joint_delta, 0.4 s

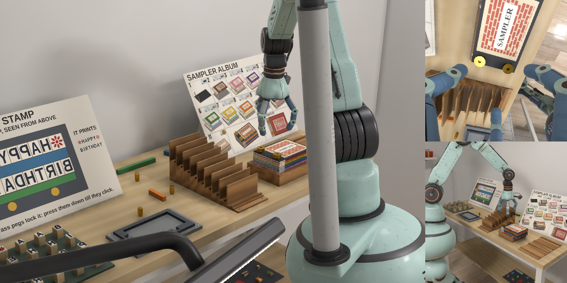R joints 44 20 110 8 45 157, 323 -314 172, 1 0 -100, -90 44 -1, 87, tips 0 -52 147, 44 25 147, -45 26 147. Torso joints 276. Base. Camera -511 1205 821, 52 -76 -38, -82 -57 1

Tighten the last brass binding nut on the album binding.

R506481505497518497502t500499500i502501500m498501500 B500500500
